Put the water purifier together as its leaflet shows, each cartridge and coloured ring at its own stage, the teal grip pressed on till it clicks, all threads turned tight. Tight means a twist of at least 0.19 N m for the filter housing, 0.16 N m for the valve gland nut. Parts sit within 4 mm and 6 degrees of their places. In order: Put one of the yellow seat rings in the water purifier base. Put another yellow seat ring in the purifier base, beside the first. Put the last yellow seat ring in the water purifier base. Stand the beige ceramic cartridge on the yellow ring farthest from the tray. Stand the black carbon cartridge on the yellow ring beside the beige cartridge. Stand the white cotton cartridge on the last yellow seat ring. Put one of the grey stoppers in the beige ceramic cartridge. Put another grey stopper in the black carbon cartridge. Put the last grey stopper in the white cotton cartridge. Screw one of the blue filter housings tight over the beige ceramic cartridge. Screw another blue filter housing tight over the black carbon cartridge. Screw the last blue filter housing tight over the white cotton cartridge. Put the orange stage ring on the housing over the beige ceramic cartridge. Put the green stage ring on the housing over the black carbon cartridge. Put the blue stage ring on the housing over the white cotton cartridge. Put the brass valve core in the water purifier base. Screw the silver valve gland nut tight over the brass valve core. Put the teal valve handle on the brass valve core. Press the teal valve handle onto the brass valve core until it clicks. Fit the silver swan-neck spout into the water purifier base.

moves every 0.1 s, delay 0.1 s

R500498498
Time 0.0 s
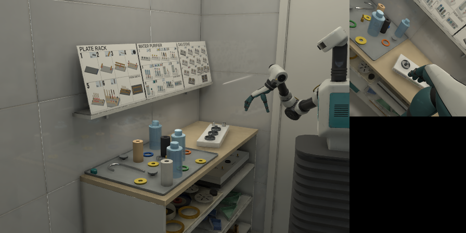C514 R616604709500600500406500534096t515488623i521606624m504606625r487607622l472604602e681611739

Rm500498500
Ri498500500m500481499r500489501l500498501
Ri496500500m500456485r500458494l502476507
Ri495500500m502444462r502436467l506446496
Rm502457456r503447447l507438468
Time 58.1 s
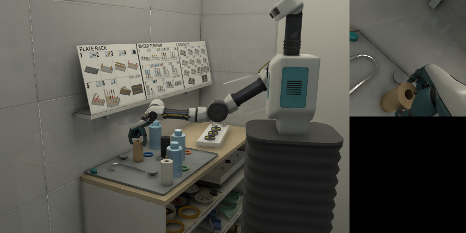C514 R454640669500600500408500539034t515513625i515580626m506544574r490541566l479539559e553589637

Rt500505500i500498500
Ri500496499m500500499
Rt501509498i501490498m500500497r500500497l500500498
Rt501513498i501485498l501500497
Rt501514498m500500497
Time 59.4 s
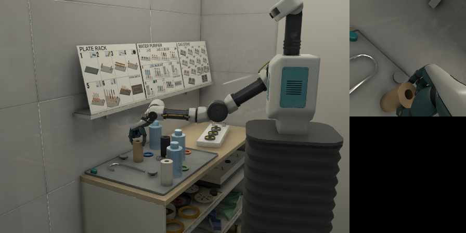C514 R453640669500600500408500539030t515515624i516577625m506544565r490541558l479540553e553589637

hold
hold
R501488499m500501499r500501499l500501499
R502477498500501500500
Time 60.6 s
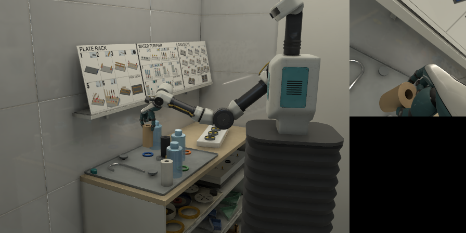C514 R471615669499600501428499570031t515515624i516577625m506545562r490542556l478542551e559598630

R539470535500517499500
R540479538500515499500
R541486542500514499500
R540490543501514499500
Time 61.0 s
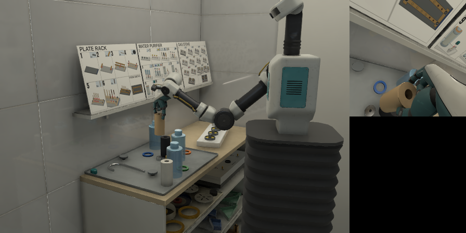C514 R486605684500600501446499584031t515515624i516577625m506545562r490542556l478542551e563600640

R540493544501513499500
R539496544500512499500
R539498545500512500500
R539499544501511500500
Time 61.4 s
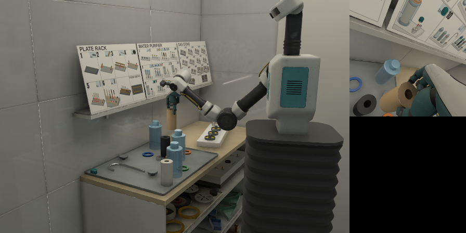C514 R501604702500600501461499592031t515515624i516577625m506545562r490542556l478542551e571603656

R539500544501511500500
R538501544500511500500
R538502544500511500500
R538503544500510499500
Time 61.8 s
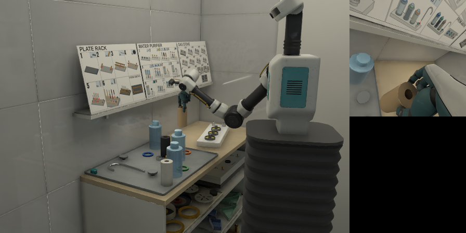C514 R516605721500600501476499597031t515515624i516577625m506545562r490542556l478542551e584603673

R538504544501510499500
R537504545501510500500
R538504545501510500500
R538504544500510500500
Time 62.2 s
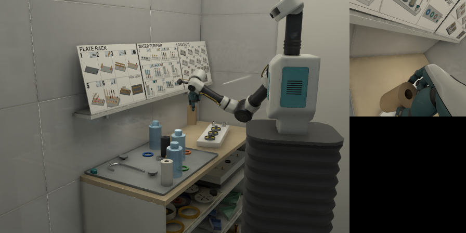C514 R530608739501600501490499599031t515515624i516577625m506545562r490542556l478542551e601597689

R538505544500510500500
R537505544500510500500
R537505545501510500500
R537505544501510500500
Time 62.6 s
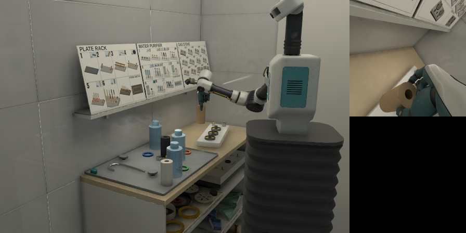C514 R545611757501600501503499600031t515515624i516577625m506545562r490542556l478542551e617585701

R537505543501510501500
R537506544500510500500
R537507544500510500500
R535508542500509500500
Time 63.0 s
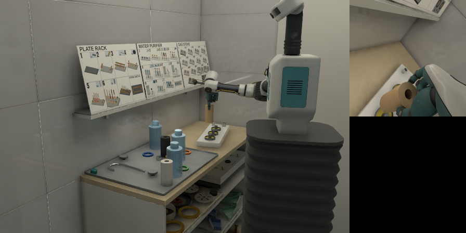C514 R560614776501600501517499599031t515515624i516577625m506545562r490542556l478542551e623575706

R529508534501508500500
R521508524501506500500
R511506511
hold
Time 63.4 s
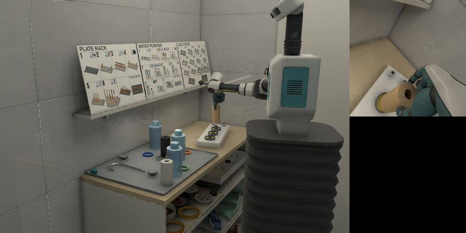C514 R570618789501600501527499596031t515515624i516577625m506545562r490542556l478542551e621576706

R501498498
hold
hold
hold
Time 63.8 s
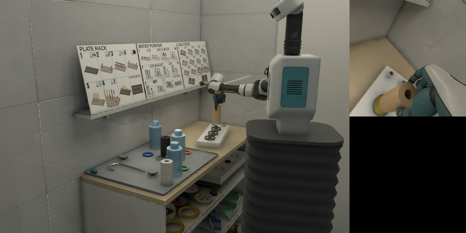C514 R570619790501600501527499596031t515515624i516577625m506545562r490542556l478542551e621576706

hold
hold
R501498497
hold
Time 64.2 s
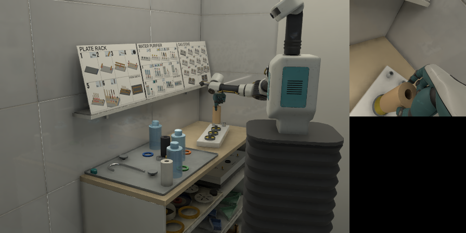C514 R570619790501600501527499596031t515515624i516577625m506545562r490542556l478542551e621576706

hold
hold
R500500498
R500502498
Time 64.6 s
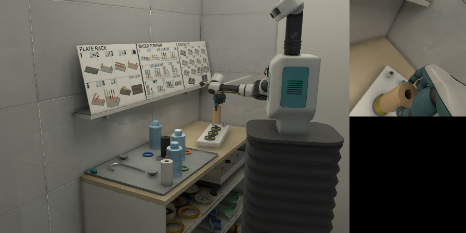C514 R570619789501600501527499596031t515515624i516577625m506545562r490542556l478542551e621576706

R500504498
R500504498
R500506498
R500509498t502517498r499501500
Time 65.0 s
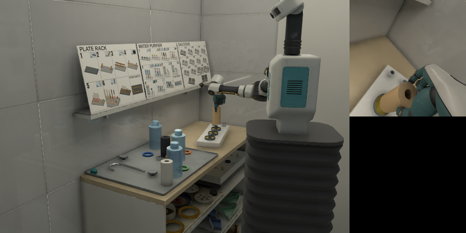C514 R570622789501600501527499596031t515515624i516577625m506545562r490542556l478542551e620578705

R501511498
R501512498
R501512498
R501509498
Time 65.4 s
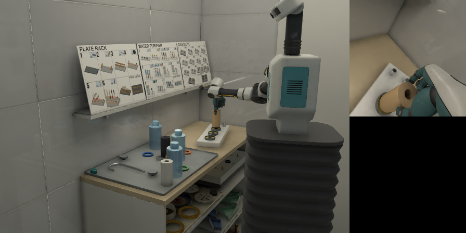C514 R570627789501600501527499596031t516515625i516577625m506545562r490543556l478542551e618581703

R500504498
R501500498
hold
hold
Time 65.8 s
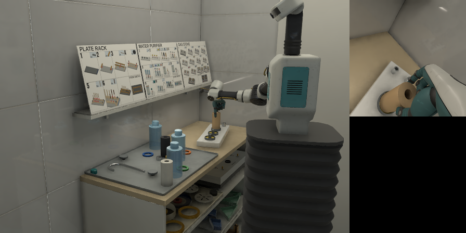C514 R570629789501600501527499596031t516515625i516577625m506545562r490543556l478542551e618582703

hold
Rt500509499i500492499
R500498498t499500500i500499500
Rt500498500i500502500
Rt500496500i500504500
R501498498t500493500i500507500m500499503r500499502l500499501
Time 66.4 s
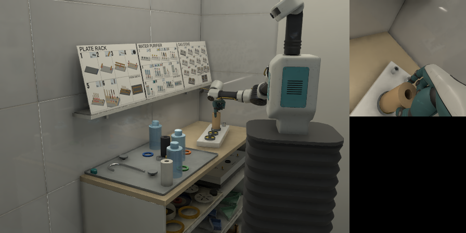C514 R570629789501600501527499596035t515513625i515580625m506545562r490543556l478542551e617582703

Rt500494500i500507500m500499507r500500504l501498505
Rt500497500i500504500m500499509r500499504l500499504
Rm500499507r500498506l501498504
R501491498m500500505r500498505l500499504
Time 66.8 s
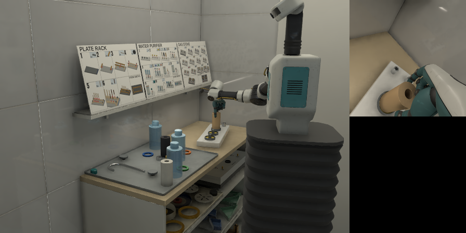C514 R570629789501600501527499596042t515508625i515586625m506543571r490542561l478540555e618582703

R501478498r500499504l501499504
R493471491
R478474478500498500500m500500501r500500502l501500502
R464482465500497500500
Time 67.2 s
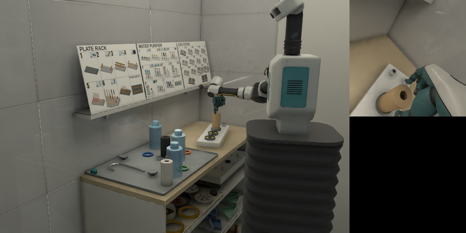C514 R566621786501600501526498597042t515508625i515586625m506544574r490541565l479539559e619579704

R458488460500496500500
R456492459500496500500
R457495459499496500500
R458497459499495500500
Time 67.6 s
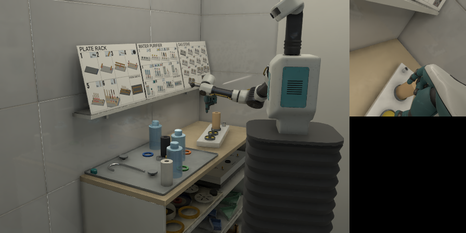C514 R550618770501600501521498598042t515508625i515586625m506543574r490540566l479539560e609588698

R458499458499494500500
R459501457500494500500
R459502457500494500500
R460503457500494500500
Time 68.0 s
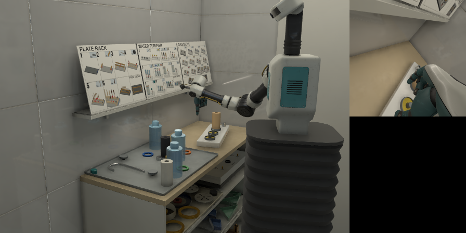C514 R533619754501600501513499599042t515508625i515586625m506543574r490540566l479539560e595596688

R460504457500493500500
R462506456500493500500
R462507455500492501500
R463507455499492501500
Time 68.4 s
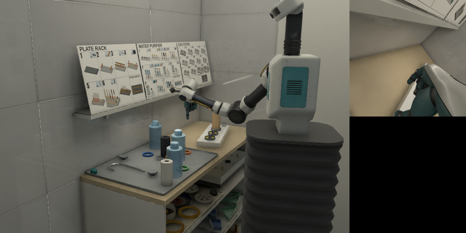C514 R517621736501600501503499600042t515508625i515586625m506543574r490540566l479539560e583601674

R464506455499492500500
R466506453500492500500
R467507451500492500500
R469506449500491501500
